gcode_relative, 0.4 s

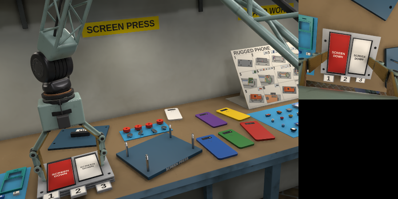R 471 -664 826, 0 0 -100, -100 -3 0, 163. Base. Camera 442 106 1277, -29 -91 -31, -94 33 -9

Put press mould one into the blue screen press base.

G91 G1 X-3.0 Y0.2 Z10.2 A0.0 B0.0 C0.0 S153.5
